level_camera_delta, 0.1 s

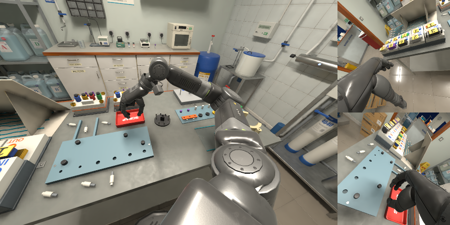R -127 341 363, -3 100 0, -97 -3 -23, 29, tips 15 25 124, 24 69 125, 6 69 125, -10 41 66, -22 39 59. L -512 144 -328, 0 100 0, 74 0 -67, 96, tips 15 12 123, 21 -106 124, 4 -106 125, -13 -107 122, -28 -104 102. Base. Head -48 38. Camera 474, 5 66 75, 100 -8 0

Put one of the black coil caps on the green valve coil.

R527513460499483500499t500500500i500500500r500500500l501500500 L500500500 B500500500
